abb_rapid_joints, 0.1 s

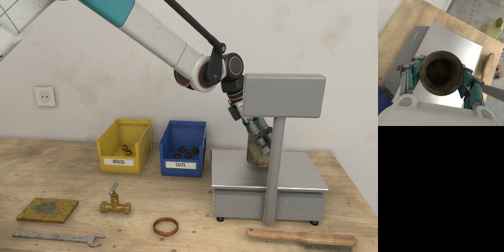R joints -46 50 125 -16 65 -145, 669 559 189, 48 12 -87, 25 -97 0, 82. Torso joints 260. Camera 537 -330 573, -10 93 -36, 99 10 0
MoveAbsJ [-45.5,50.4,125.1,-16.4,64.8,-145.0], vmax, fine, tool0;
g_MoveTo 81.8;
Set_torso [260.0];

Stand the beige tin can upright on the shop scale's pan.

MoveAbsJ [-45.6,51.5,126.1,-16.4,64.9,-144.9], vmax, fine, tool0;
g_MoveTo 72.5;
